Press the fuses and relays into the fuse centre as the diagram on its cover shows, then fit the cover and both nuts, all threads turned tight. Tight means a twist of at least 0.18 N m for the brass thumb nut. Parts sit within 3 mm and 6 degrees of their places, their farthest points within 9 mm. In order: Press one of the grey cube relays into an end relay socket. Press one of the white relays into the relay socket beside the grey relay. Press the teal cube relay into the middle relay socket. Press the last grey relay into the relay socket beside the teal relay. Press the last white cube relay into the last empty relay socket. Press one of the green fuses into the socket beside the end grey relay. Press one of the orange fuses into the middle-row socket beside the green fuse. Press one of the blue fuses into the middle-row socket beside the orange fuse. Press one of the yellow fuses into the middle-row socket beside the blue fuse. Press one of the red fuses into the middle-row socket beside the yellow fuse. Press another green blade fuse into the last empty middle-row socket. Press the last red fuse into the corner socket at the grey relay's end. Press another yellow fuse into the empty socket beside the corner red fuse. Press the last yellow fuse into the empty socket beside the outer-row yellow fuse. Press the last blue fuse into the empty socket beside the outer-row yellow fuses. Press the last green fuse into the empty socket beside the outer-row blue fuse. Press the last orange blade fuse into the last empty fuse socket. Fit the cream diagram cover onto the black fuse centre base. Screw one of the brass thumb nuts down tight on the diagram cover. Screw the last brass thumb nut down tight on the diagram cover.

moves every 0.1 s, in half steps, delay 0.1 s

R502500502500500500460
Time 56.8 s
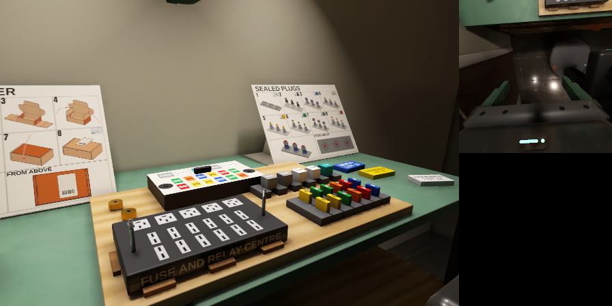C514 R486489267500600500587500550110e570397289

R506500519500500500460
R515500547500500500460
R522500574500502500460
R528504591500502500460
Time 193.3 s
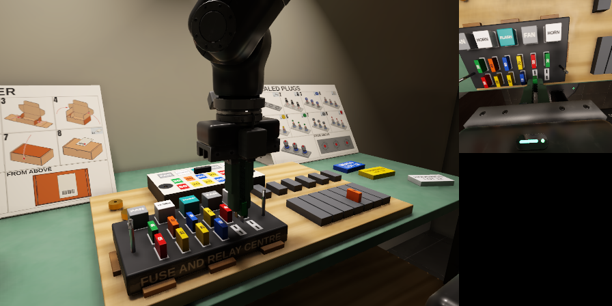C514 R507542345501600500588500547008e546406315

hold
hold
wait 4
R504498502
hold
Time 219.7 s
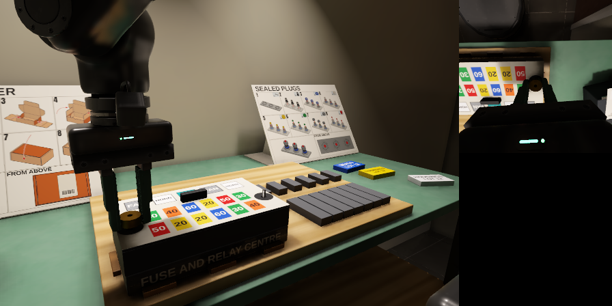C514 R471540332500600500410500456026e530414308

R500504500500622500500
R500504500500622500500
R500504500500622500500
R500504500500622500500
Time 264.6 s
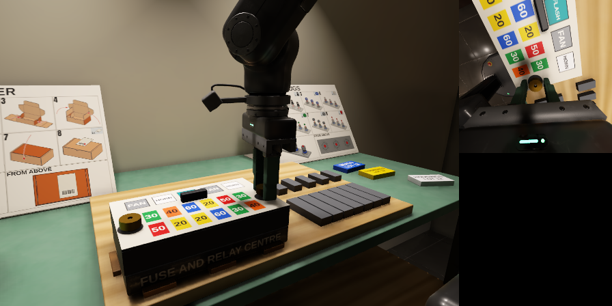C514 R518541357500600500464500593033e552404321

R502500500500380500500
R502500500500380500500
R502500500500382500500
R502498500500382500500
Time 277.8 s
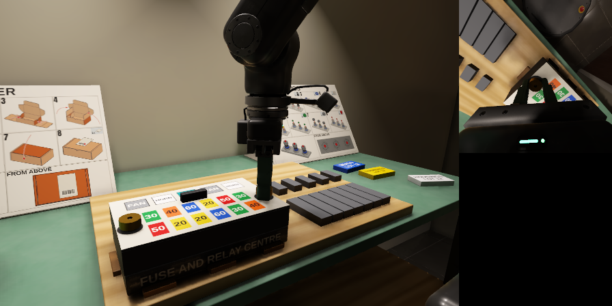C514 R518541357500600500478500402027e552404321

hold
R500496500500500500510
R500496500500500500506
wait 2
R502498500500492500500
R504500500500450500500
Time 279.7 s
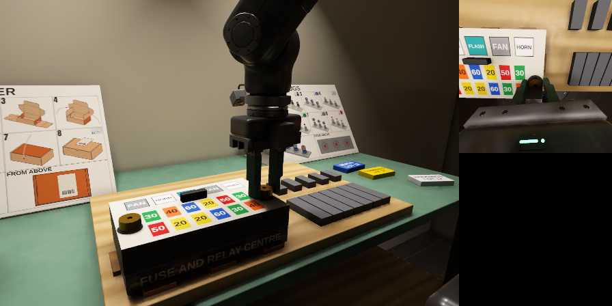C514 R518541357500600500576500565033e552404321

R500498500500382500500
R500500500500380500500
R502500500502380500500
R502498500502380500500
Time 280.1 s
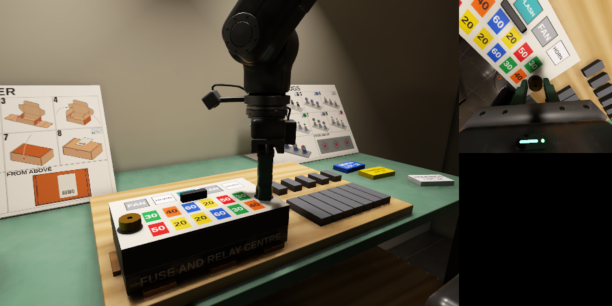C514 R518541357500600500498500600033e552404322

R502498500500380500500
R502500500500380500500
R502500500500380500500
R502498500500380500500
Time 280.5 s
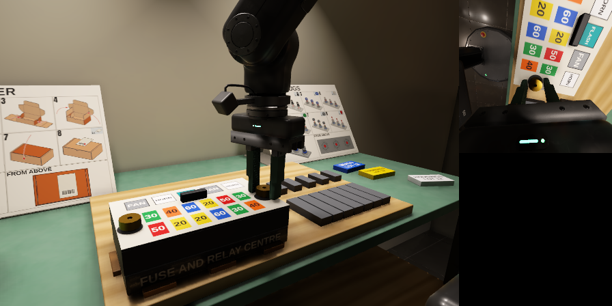C514 R518541357500600500420500561033e552404321

R502498500500380500500
R502498500500380500500
R502500498500380500500
R502500500500380500500
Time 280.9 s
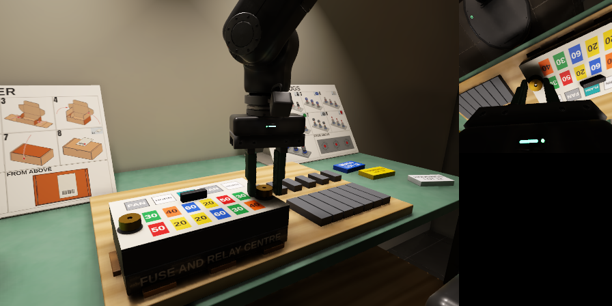C514 R518541357500600500403500475033e552404321

R502500500500388500500
R500498500500430500500
R500498500500474500500
hold
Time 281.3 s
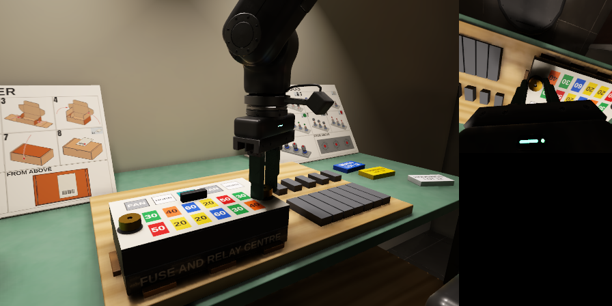C514 R518541357500600500438500421033e552404321

hold
R502500500500502500467
hold
hold
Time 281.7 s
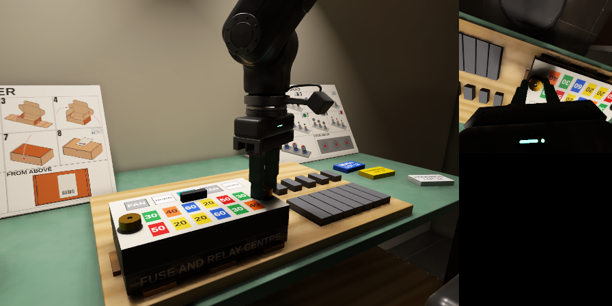C514 R518541357500600500438500422033e552404321

hold
hold
hold
R502498498500508502500
R502498498500550502500
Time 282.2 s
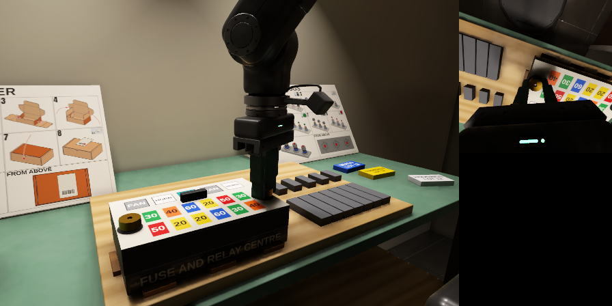C514 R518541357500600500438501422027e552404321

R502498500500594500500
R502498500500614500500
R502498500500618500500
R502498500500620500500
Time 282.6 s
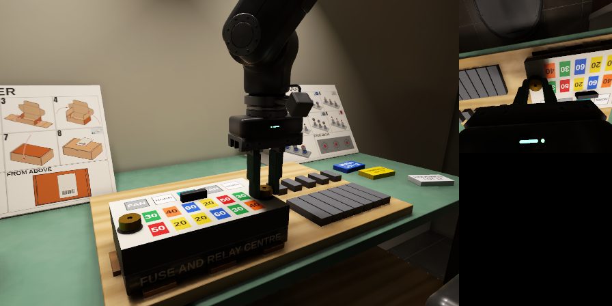C514 R518541357500600500402500479027e552404321

R502498500500622502500
R502498500500620502500
R502498500500620500500
R502498500500620500500
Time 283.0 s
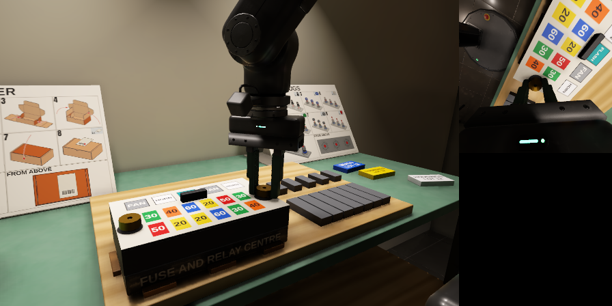C514 R518541357500600500416500555027e552404322

R500498500500620500500
R500498500500620500500
R500498500502620500500
R500498500502620500500
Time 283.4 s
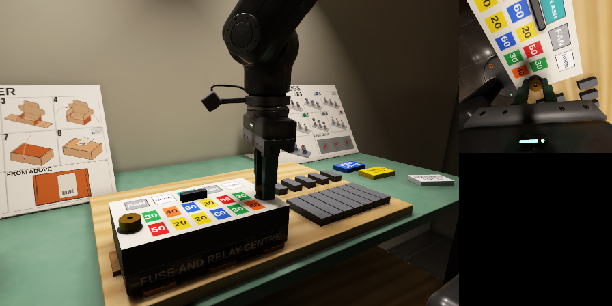C514 R518541357500600500491500600027e552404322

R500498500500620500500
R502498500500620500500
R502498500502620500500
R502498500502620500500
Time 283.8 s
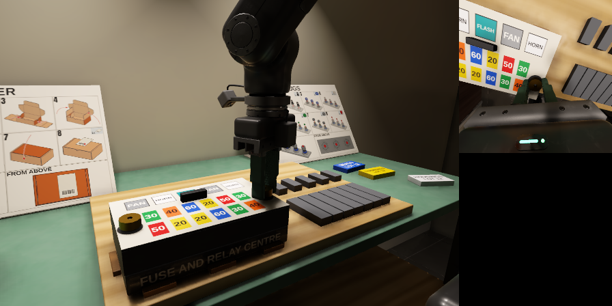C514 R518541357500600500572500569027e552404322

R502498500500620500500
R502498500500620500500
R502496500500620500500
R502496500500620500500
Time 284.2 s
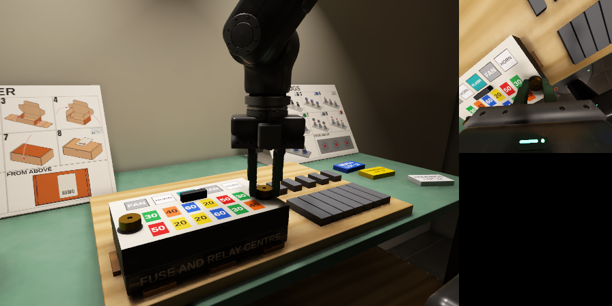C514 R518541357500600500599500487027e552404322

R502496500500620500500
R502496500500620500500
R502496500500620500500
R502496500500620500500
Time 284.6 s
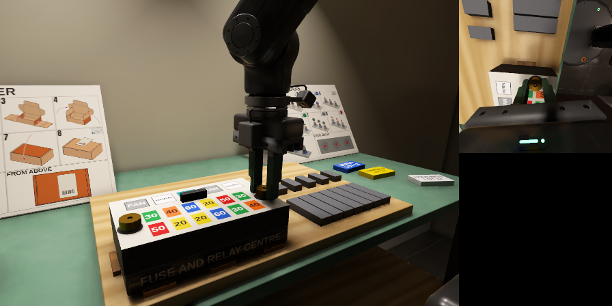C514 R518541357500600500552500415027e552404322

R502496500500612500500
R502496498500570500500
R502496498500526500500
hold
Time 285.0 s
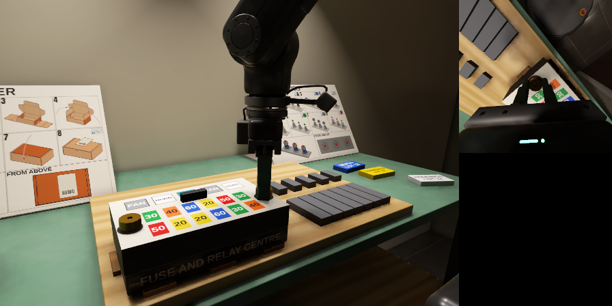C514 R518541357500600500480500402027e552404321

R502496500
hold
hold
R502494500
hold
hold
R502494500500500500510
R502494500500500500506
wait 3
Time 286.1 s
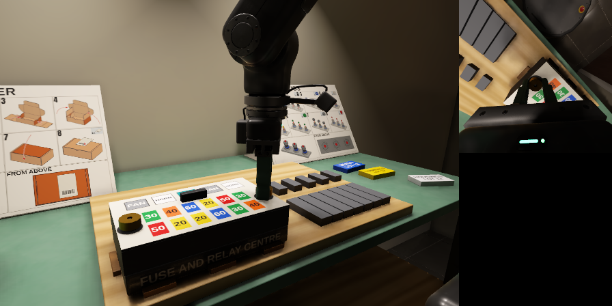C514 R518541357500600500478500402027e552404321

hold
R502500498500474500500
R502500500500430500500
R502500500500398500500
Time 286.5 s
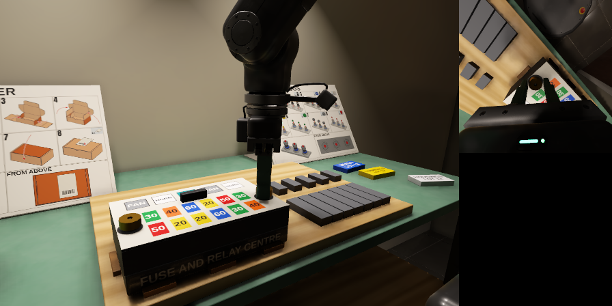C514 R518540357500600500486500401033e553404321

R502498500500388500500
R502498498500386500500
R502500500500386500500
R502500500500388500500
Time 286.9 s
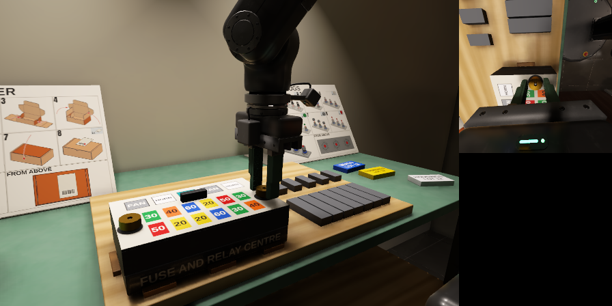C514 R518540357500600500561500421033e553404321

R502498500500388500500
R502498500500386500500
R502500500500386498500
R502500500500386498500
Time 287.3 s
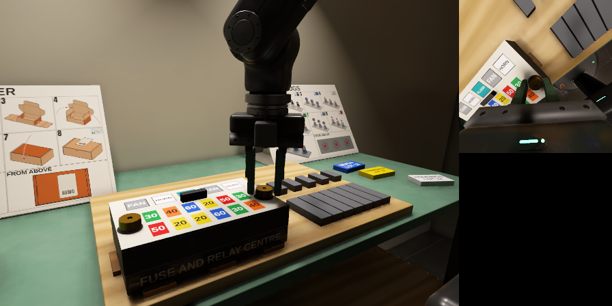C514 R518540357500600500600500493033e553404321

R502498500500386500500
R502498500500386500500
R502500500500386500500
R502500498500412500500
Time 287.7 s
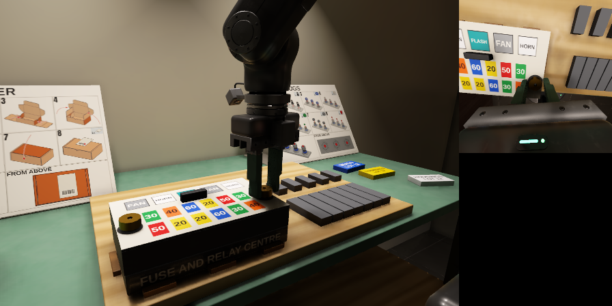C514 R518540357500600500571500571033e553404321

R502498500500458500500
hold
hold
hold
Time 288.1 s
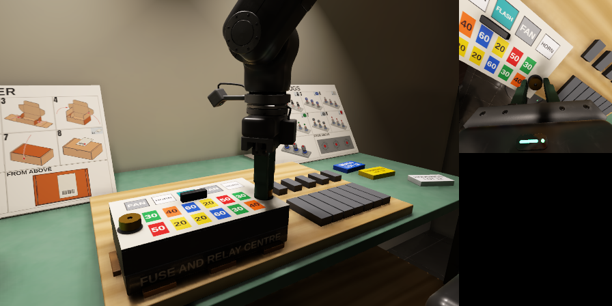C514 R518540357500600500538500593033e553404321

hold
hold
R502502498
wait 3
R500500500500500500467
hold
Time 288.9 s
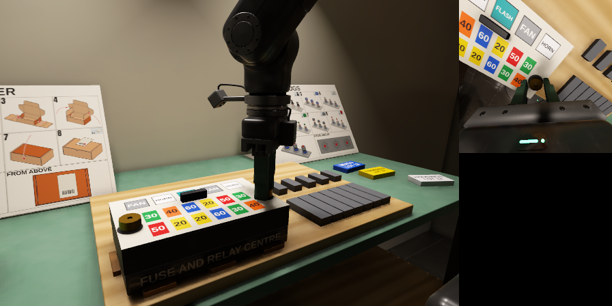C514 R518541357500600500538500593033e552404321

hold
R502498500
hold
hold
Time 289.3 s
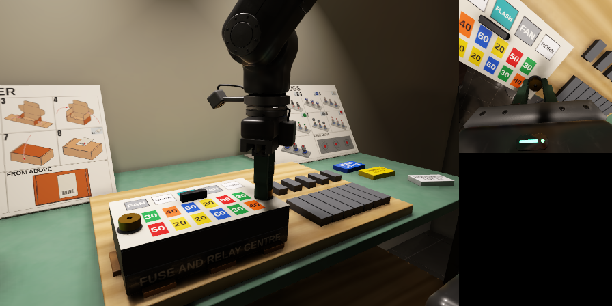C514 R518541357500600500538500593027e552404321

R502498500500524500500
R502498500500566500500
R502498500500598502500
R502498500500608502500
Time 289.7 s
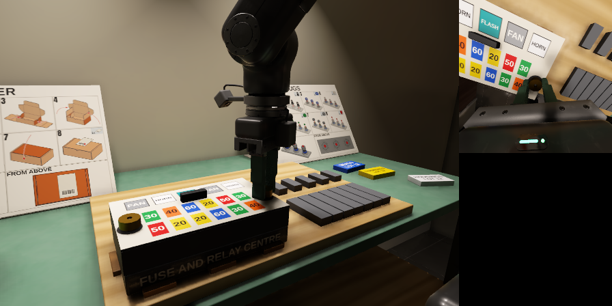C514 R518541357500600500565500576027e552404321

R502498500500608500500
R502498500500608500500
R502498500500610500500
R502498500500610500500
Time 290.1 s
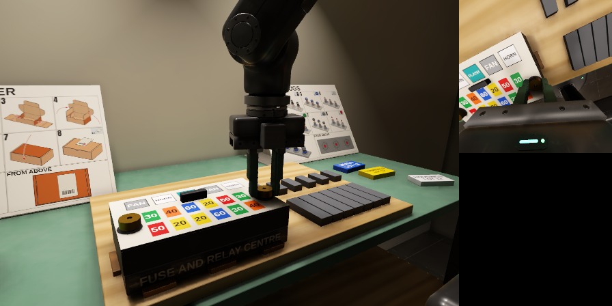C514 R518541357500600500600500505027e552404321

R502498500500608500500
R502498500500608500500
R502498500500598500500
R502498500500578500500
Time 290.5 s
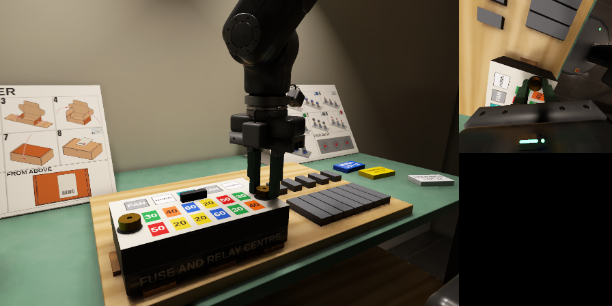C514 R518541357500600500573500431027e552404322

R502498500500564500500
R500498500500560500500
R500498500500548500500
R500498500500526500500
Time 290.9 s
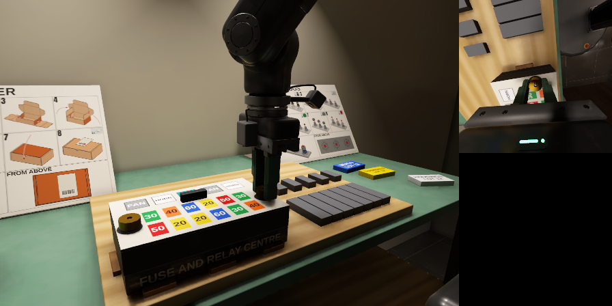C514 R518541357500600500534500406027e552404322

hold
hold
R502498500500504500516
hold
hold
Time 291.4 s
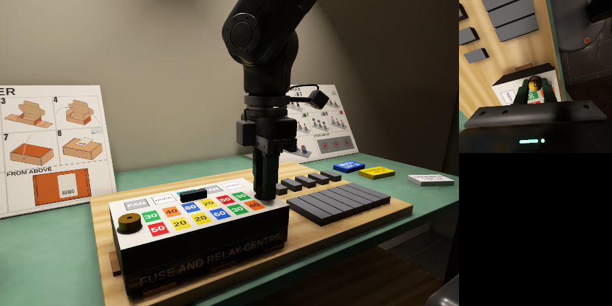C514 R518541357500600500529500404026e552404322

hold
R502494500
R502474500
R504450500
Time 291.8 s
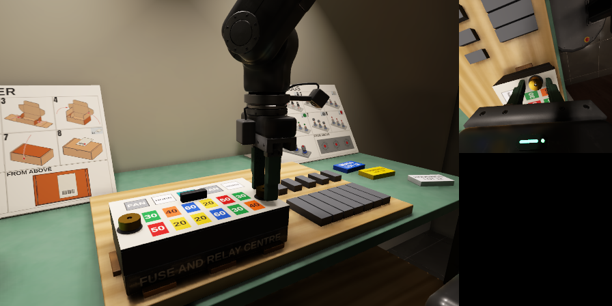C514 R518540357500600499527499404042e552404321

R508426495
R515410488
R526408481
R536418476
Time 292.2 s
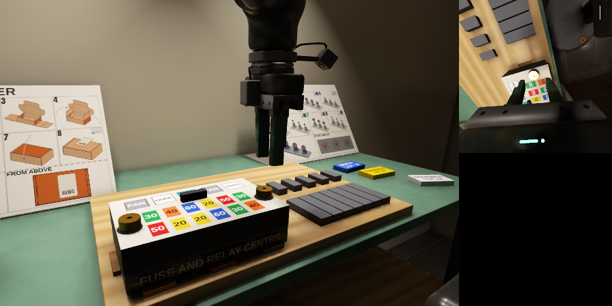C514 R520523355500600500527500404042e565398315

R534440476
R528464481500500500500
R515484490
hold
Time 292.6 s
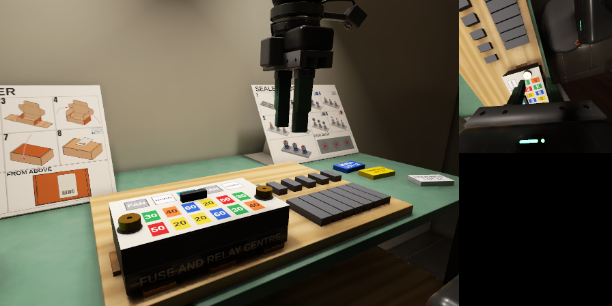C514 R526512351500600500527500404042e581395307

R500500500
hold
hold
hold
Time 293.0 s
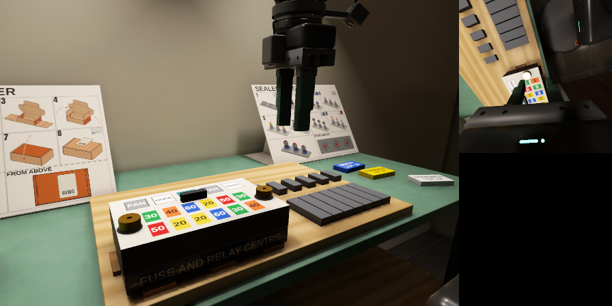C514 R526512351500600500527500404042e582394306

hold
hold
hold
hold
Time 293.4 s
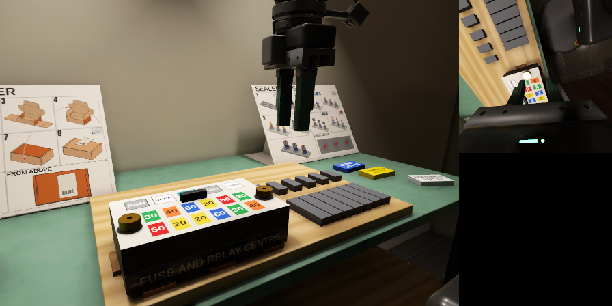C514 R526512351500600500527500404042e582394306

hold
hold
hold
hold
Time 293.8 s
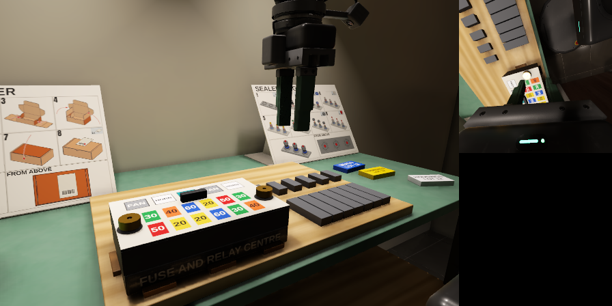C514 R526512351500600500527500404042e582394306

done
